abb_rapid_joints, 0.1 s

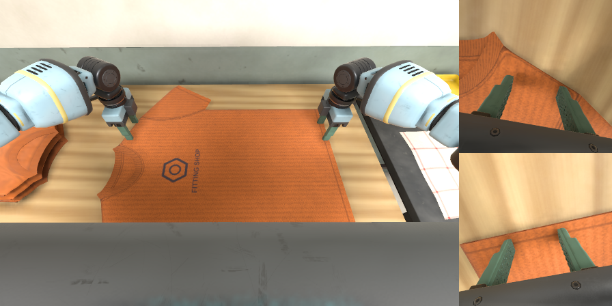R joints 88 35 -84 60 78 -77 -65, 593 -313 21, -1 -1 -100, -100 -1 1, 60. L joints 89 37 -85 63 79 -77 -63, 591 320 29, 0 1 -100, 100 0 0, 60. Torso joints 467. Base. Head 0 57. Camera 144 0 572, 54 0 -84, 0 -100 0
T_ROB_R: MoveAbsJ [87.9,34.5,-83.7,60.0,77.8,-77.2,-64.5], vmax, fine, tool0;
T_ROB_R: g_MoveTo 60.3;
T_ROB_L: MoveAbsJ [89.0,36.5,-85.1,62.6,78.7,-76.7,-63.1], vmax, fine, tool0;
T_ROB_L: g_MoveTo 60.2;
Set_torso [467.1];
Set_base [0.0,0.0,0.0];
Set_head [-0.1,57.2];

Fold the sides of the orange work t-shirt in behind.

T_ROB_R: MoveAbsJ [87.7,34.4,-83.7,59.9,77.7,-77.0,-64.6], vmax, fine, tool0;
T_ROB_L: MoveAbsJ [88.7,36.3,-85.1,62.2,78.5,-76.4,-63.2], vmax, fine, tool0;
Set_base [-0.2,0.1,0.0];
